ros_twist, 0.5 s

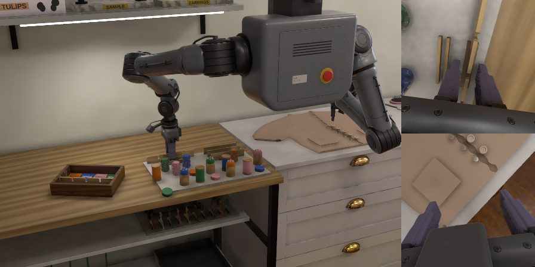R 307 -471 149, 36 -31 -88, -64 -77 0, 94. L 513 253 34, 0 0 -100, 100 -3 0, 26. Camera -1267 833 812, 87 -35 -35, -38 -92 -2

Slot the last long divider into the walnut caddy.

right_twist: {linear: {x: 0.000, y: 0.000, z: 0.000}, angular: {x: 0.00, y: 0.00, z: 0.00}}
right_gripper: {position: 0.094}
left_twist: {linear: {x: 0.001, y: 0.000, z: 0.000}, angular: {x: -0.01, y: 0.00, z: 0.00}}
left_gripper: {position: 0.000}
